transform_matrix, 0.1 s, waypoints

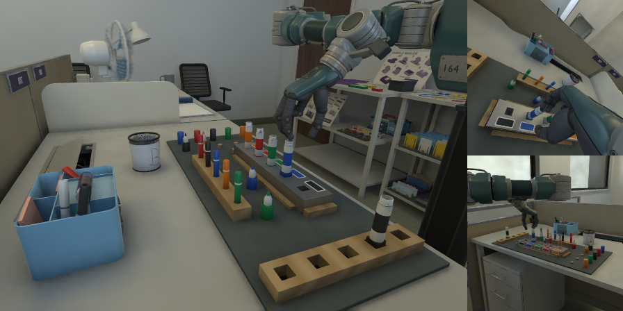R 484 -64 141, 0 0 -100, 96 -29 0, 34, tips 15 22 125, 23 71 125, 6 71 125, -10 40 66, -22 39 59. Base. Camera 840 393 304, -38 -85 -36, -92 40 3
matrix: 0.286 0.958 0.003 0.484 0.958 -0.286 -0.001 -0.064 0.000 0.003 -1.000 0.141; gripper: 0.034; thumb: 0.015 0.022 0.125; index: 0.023 0.071 0.125; middle: 0.006 0.071 0.125; ring: -0.010 0.040 0.066; little: -0.022 0.039 0.059
base: 0.000 0.000 0.000

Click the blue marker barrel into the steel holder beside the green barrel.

matrix: 0.293 0.956 -0.006 0.481 0.956 -0.293 -0.002 -0.065 -0.003 -0.005 -1.000 0.130; gripper: 0.035; little: -0.021 0.039 0.060
base: 0.000 0.000 -0.001
